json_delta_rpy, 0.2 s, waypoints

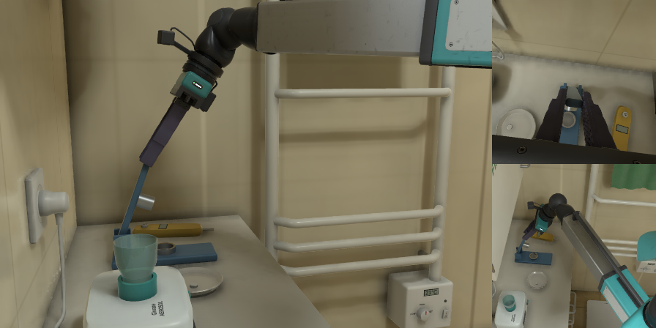R 100 864 196, -38 39 -84, 72 70 0, 24. Camera -536 272 331, 84 51 -17, 52 -85 0

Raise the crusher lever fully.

{"arm": {"position": {"x": -9.4, "y": 10.2, "z": 4.1}, "rotation": {"roll": -3.4, "pitch": -3.5, "yaw": 0.1}, "grip": 0.16}}
